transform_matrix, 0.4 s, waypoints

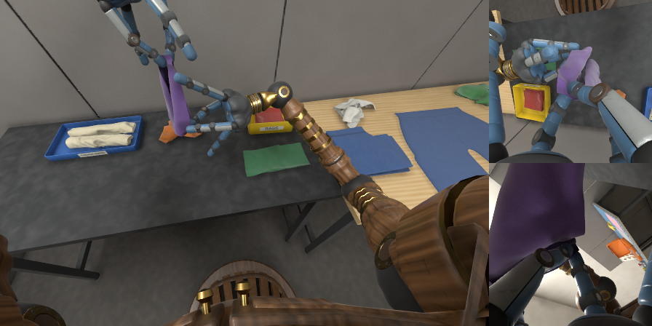R 539 65 264, -22 97 -10, -98 -22 0, 0, tips 0 -8 182, 146 0 157, 0 9 184, -146 0 158. L 602 97 430, -26 -22 -94, -65 76 0, 0, tips 0 8 180, 119 0 176, -1 -11 180, -118 0 176. Base. Head -10 54. Camera 109 -12 648, 58 -10 -81, -17 -99 0
right matrix: 0.024 -0.976 -0.217 0.539 -0.100 -0.218 0.971 0.065 -0.995 -0.001 -0.103 0.264; gripper: 0.000; thumb: 0.000 -0.008 0.182; index: 0.146 0.000 0.157; middle: 0.000 0.009 0.184; ring: -0.146 0.000 0.158
left matrix: -0.718 -0.646 -0.260 0.602 -0.606 0.763 -0.223 0.097 0.343 -0.003 -0.939 0.430; gripper: 0.000; thumb: 0.000 0.008 0.180; index: 0.119 0.000 0.176; middle: -0.001 -0.011 0.180; ring: -0.118 0.000 0.176
base: 0.000 0.000 0.000
head: -0.172 0.942

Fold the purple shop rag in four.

right matrix: 0.024 -0.976 -0.217 0.540 -0.100 -0.218 0.971 0.067 -0.995 -0.002 -0.103 0.264; thumb: 0.000 0.009 0.171; index: 0.138 0.000 0.164; middle: 0.000 -0.019 0.168; ring: -0.136 0.000 0.166
left matrix: -0.718 -0.646 -0.260 0.602 -0.606 0.763 -0.223 0.097 0.342 -0.002 -0.940 0.430; thumb: 0.000 -0.002 0.175; middle: 0.000 0.002 0.173
